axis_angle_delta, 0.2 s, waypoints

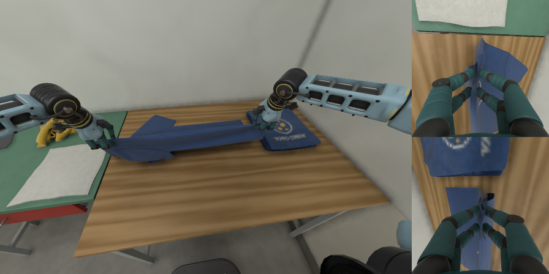R 561 -300 181, 34 0 -94, -94 0 -34, 0, tips 19 -6 131, 19 10 131, -19 9 132, -19 -7 131. L 559 294 180, 34 0 -94, 94 0 34, 2, tips 18 4 130, 19 -15 130, -19 -20 129, -19 -3 128. Base. Camera 134 -12 576, 69 -10 -71, -14 -99 0

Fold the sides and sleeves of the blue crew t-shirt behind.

right position: -2.3 -0.1 -1.6; rotation: -0.15 -0.99 0.00 0.9; thumb: 0.0 2.4 -1.5; index: 0.0 -3.3 -2.3; middle: 0.0 -3.5 -2.5; ring: 0.0 3.4 -2.4
left position: -2.4 0.1 -1.6; rotation: -0.15 -0.99 0.00 0.9; gripper: 0.0; thumb: 0.0 -2.1 -1.3; index: 0.0 3.3 -1.9; middle: 0.0 2.7 -1.3; ring: 0.0 -2.3 -1.8
base: 0.0 0.0 0.0
